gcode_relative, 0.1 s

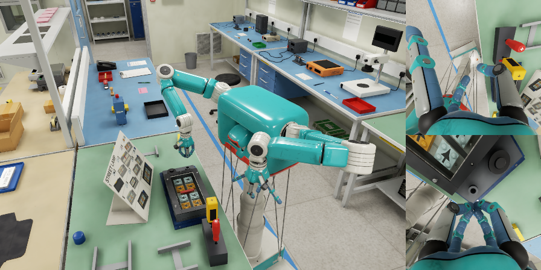R 291 -229 135, 0 -1 -100, -30 -95 1, 4, tips 0 -8 122, 9 0 122, 0 10 123, -8 0 123. L 302 337 311, -1 0 -100, 94 34 -1, 22, tips 0 18 123, 95 0 110, 0 -18 124, -96 0 108. Base. Camera 871 940 1071, -43 -73 -53, -85 52 -3

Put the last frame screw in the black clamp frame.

T1 G91 G1 X3.3 Y25.3 Z0.0 A0.0 B-0.1 C4.5 S0.0
T1 M100 (ring) 0.0 0.0 -1.0
T2 G91 G1 X0.0 Y0.0 Z0.0 A0.0 B0.0 C0.0 S22.4
